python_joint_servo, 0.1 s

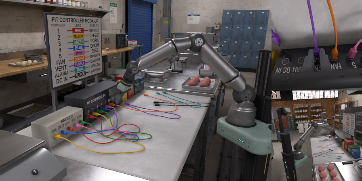R joints 35 40 14 79 -28 41 39, 650 -331 54, 30 -31 -90, 72 69 0, 12. Torso joints 431. Camera 1083 930 478, -38 -89 -26, -92 39 1
arm.servo_j([0.607, 0.692, 0.249, 1.385, -0.487, 0.709, 0.674])
arm.gripper.move(0.012)
torso.move(0.431)

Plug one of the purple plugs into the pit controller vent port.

arm.servo_j([0.609, 0.703, 0.250, 1.364, -0.484, 0.717, 0.666])
arm.gripper.move(0.000)
